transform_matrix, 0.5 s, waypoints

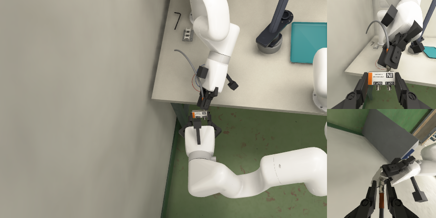R 433 23 198, 83 26 -49, 15 75 64, 21. L 487 47 173, -70 -66 -27, -68 73 0, 54. Camera 700 358 1247, -13 -38 -92, -68 71 -19
right matrix: -0.538 0.146 0.830 0.433 0.607 0.750 0.261 0.023 -0.585 0.645 -0.492 0.198; gripper: 0.021
left matrix: -0.201 -0.681 -0.704 0.487 -0.187 0.732 -0.655 0.047 0.962 0.000 -0.274 0.173; gripper: 0.054

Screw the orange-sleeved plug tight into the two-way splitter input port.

right matrix: -0.542 0.100 0.834 0.433 0.566 0.777 0.275 0.022 -0.621 0.621 -0.478 0.197; gripper: 0.000
left matrix: -0.200 -0.680 -0.705 0.487 -0.185 0.733 -0.654 0.047 0.962 -0.001 -0.273 0.173; gripper: 0.045
